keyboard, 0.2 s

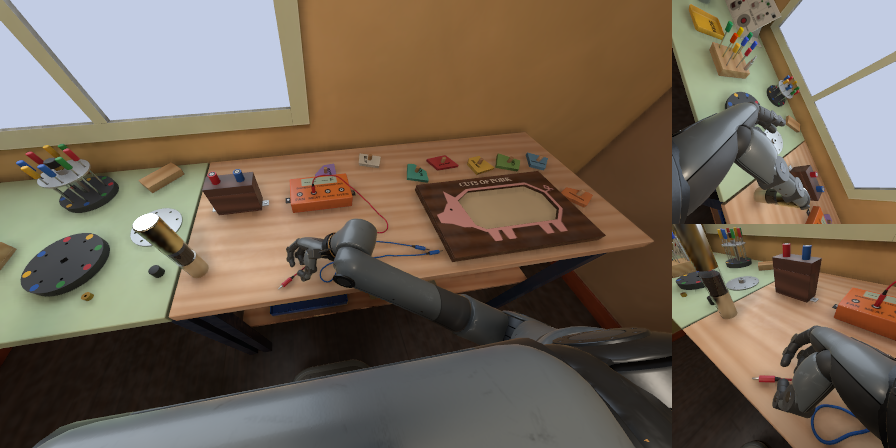R -105 553 256, -44 80 -40, -50 15 85, 8, tips 17 29 108, 25 64 109, 6 44 75, -13 41 67. L -551 243 114, 48 18 86, 83 -41 -38, 96, tips 17 13 122, 29 -106 123, 6 -107 125, -18 -107 121. Base. Head -9 53. Camera 601, 0 80 60, 100 0 0

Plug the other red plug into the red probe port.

R> a1 x1
